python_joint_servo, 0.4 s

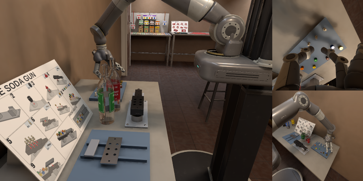R joints -2 55 -23 80 3 60 87, 673 -166 84, -6 -6 -100, -61 -78 9, 22, tips 0 -24 176, 30 125 157, 0 21 178, -30 125 157. Torso joints 762. Base. Camera 298 879 451, 15 -91 -39, -98 -17 2
arm.servo_j([-0.026, 0.967, -0.404, 1.398, 0.051, 1.041, 1.518])
arm.gripper.move(0.022)
arm.move_thumb(0.000, -0.024, 0.176)
arm.move_index(0.030, 0.125, 0.157)
arm.move_middle(0.000, 0.021, 0.178)
arm.move_ring(-0.030, 0.125, 0.157)
torso.move(0.762)
base.move(0.000, 0.000, 0.000)

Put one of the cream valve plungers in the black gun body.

arm.servo_j([0.016, 1.048, -0.396, 1.266, 0.046, 1.086, 1.495])
arm.move_thumb(0.000, -0.024, 0.175)
arm.move_middle(0.000, 0.022, 0.178)
arm.move_ring(-0.030, 0.124, 0.157)
base.move(0.000, 0.000, 0.001)
